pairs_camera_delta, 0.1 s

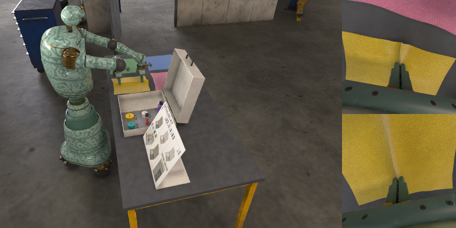R -437 -261 2173, -2 79 61, 25 60 -76, 2. L -250 -287 2209, -1 79 61, 26 59 -76, 2. Base. Camera 1160, 1 -79 -61

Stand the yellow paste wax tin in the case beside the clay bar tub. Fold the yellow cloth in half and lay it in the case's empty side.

R: position x=+1 y=-21 z=-17 rotation rx=-0.1 ry=-0.1 rz=+0.0 grip=+1 | L: position x=+0 y=-21 z=-16 rotation rx=+0.0 ry=-0.1 rz=+0.0 grip=-2 | base forward=+0 left=+0 turn_left=+0.0
